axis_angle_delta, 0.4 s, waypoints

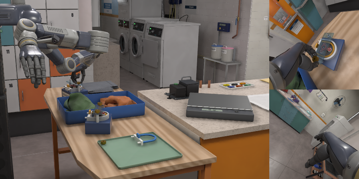R 83 -627 425, 0 -34 -94, 14 -93 34, 96, tips 15 -12 123, 21 106 124, 4 106 125, -13 107 122, -28 104 102. L 385 538 138, 0 0 -100, 94 -33 0, 19, tips 15 -30 124, 24 -64 125, 6 -65 125, -10 -40 63, -21 -39 57. Base. Camera 48 -1781 699, 29 92 -26, 95 -30 1

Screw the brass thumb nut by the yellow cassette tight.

right position: -0.1 0.0 0.0
left position: 0.0 0.0 0.1; rotation: -0.01 -0.01 -1.00 42.5; gripper: 0.5; thumb: 0.0 -0.7 -0.2; index: -0.1 0.3 -0.1; middle: 0.0 0.4 -0.2; ring: 0.0 0.0 -0.5; little: 0.1 0.0 -0.3
base: 0.0 0.0 0.0
